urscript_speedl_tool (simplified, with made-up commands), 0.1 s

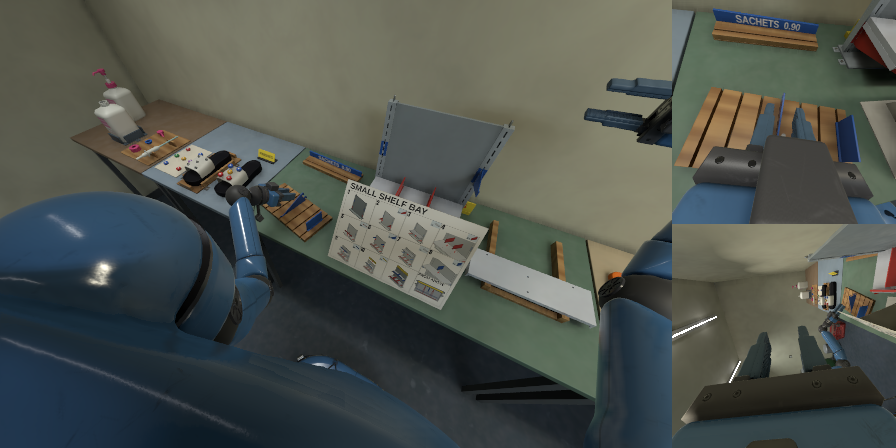R 478 178 418, -82 7 57, 10 99 2, 40. L -189 639 657, 57 55 61, 73 0 -68, 28. Base. Camera 746, 0 79 62, 100 0 0

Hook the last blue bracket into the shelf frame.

right: speedl(in_tool([0.000, 0.000, 0.000, 0.00, 0.00, 0.00]), a=5)
right: rq_move(148)
left: speedl(in_tool([-0.044, 0.004, 0.093, 0.00, 0.00, 0.00]), a=5)
left: rq_move(178)
set_base([0.000, 0.000, 0.00])
